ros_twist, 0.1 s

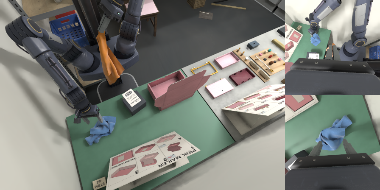R 513 -215 945, 29 1 -96, -35 -93 -11, 70. L 256 11 1300, 13 -70 -71, -98 -18 0, 2. Base. Camera 859 -40 1754, -42 16 -89, 41 91 -3

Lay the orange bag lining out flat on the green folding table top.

right_twist: {linear: {x: 0.030, y: 0.034, z: -0.151}, angular: {x: -0.15, y: -0.25, z: 0.58}}
right_gripper: {position: 0.074}
left_twist: {linear: {x: 0.000, y: 0.000, z: 0.000}, angular: {x: 0.00, y: 0.00, z: 0.00}}
left_gripper: {position: 0.004}
cmd_vel: {linear: {x: 0.000, y: 0.000}, angular: {z: 0.00}}
